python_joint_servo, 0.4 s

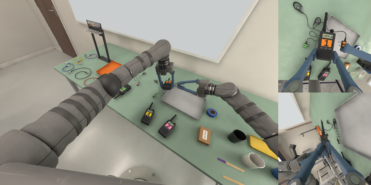R joints 33 50 -37 91 -81 49 -153, 634 -204 138, 48 80 -35, -32 -21 -92, 8. L joints 73 -7 -58 46 103 -111 67, 626 -121 134, -5 -29 -96, -26 -92 29, 54. Camera 98 9 625, 67 8 -74, 11 -99 0
right.servo_j([0.581, 0.878, -0.645, 1.583, -1.412, 0.861, -2.674])
right.gripper.move(0.008)
left.servo_j([1.272, -0.129, -1.005, 0.811, 1.806, -1.940, 1.173])
left.gripper.move(0.054)

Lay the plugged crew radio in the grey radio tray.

right.servo_j([0.588, 0.860, -0.649, 1.564, -1.408, 0.871, -2.691])
right.gripper.move(0.000)
left.servo_j([1.272, -0.128, -1.005, 0.815, 1.806, -1.940, 1.174])
left.gripper.move(0.044)
